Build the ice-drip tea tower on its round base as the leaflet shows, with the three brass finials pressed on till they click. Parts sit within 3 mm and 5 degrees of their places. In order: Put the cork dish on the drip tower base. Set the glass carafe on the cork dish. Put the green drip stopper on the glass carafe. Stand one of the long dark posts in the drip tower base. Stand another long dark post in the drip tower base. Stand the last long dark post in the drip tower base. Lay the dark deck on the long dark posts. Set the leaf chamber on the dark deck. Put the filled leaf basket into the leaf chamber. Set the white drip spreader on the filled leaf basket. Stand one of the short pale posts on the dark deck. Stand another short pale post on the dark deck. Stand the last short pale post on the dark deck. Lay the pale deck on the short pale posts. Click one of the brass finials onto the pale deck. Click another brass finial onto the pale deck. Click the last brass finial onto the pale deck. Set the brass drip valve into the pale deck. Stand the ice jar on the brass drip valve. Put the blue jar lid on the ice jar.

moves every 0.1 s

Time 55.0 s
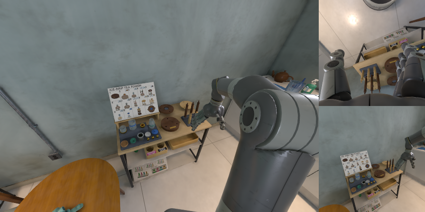C536 R577630376500600500401500512153t500408676i530590678m500590678r470590678e553533284

hold
B503500500
B510500500
B521500501
B531500501
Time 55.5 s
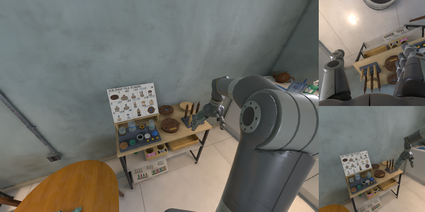C536 R577629376500600500401500512153t500408676i530590678m500590678r470590678e552533283

B540500501
B547500501
B554500501
B560500502
B564500502
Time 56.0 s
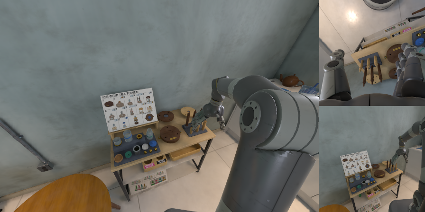C536 R577630376500600500401500512153t500408676i530590678m500590678r470590678e552533281

B565500502
B565500502
B564500502
B562500502
B557500501
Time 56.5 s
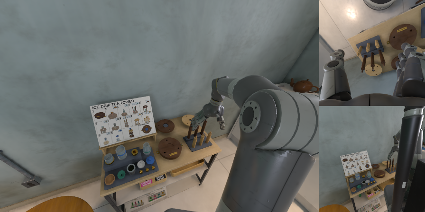C536 R577630376500600500401500512153t500408676i530590678m500590678r470590678e552533281

B551500501
B543500501
B535500501
B525500501
B515500501
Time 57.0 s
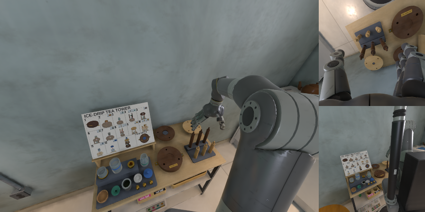C536 R577630376500600500401500512153t500408676i530590678m500590678r470590678e552533283

B506500500
hold
hold
hold
hold
Ri500503499r500503499
